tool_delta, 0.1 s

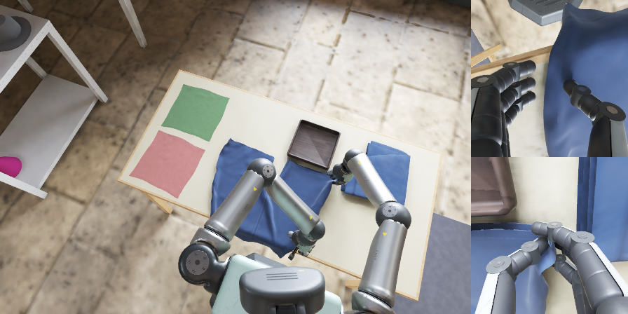R 425 1404 455, -4 100 2, 93 5 -37, 0, tips 0 -9 142, 23 -12 140, 0 6 148, -23 -7 142. L 229 1419 161, 0 100 0, -74 0 67, 35, tips 0 27 145, 23 -26 146, 0 -26 147, -23 -25 147. Base. Camera 1443, -3 93 38, 100 3 0

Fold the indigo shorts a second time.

R500500500500500500500t500515491i500500500m500482492r500498498 L500500503500500500501t500500500i500500500m500500501r500501500 B500500500
